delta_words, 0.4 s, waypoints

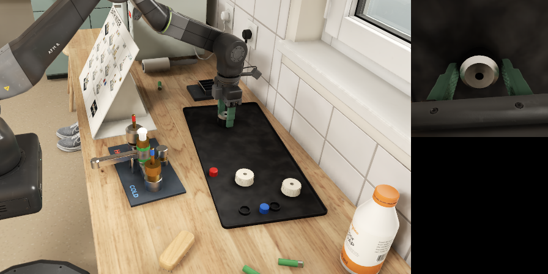R 87 642 1056, 0 100 0, 34 0 -94, 59. Base. Camera 670, 2 56 83, 100 -4 0

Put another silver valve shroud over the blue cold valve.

R right 0 tipaway 0 close 21 B500500500
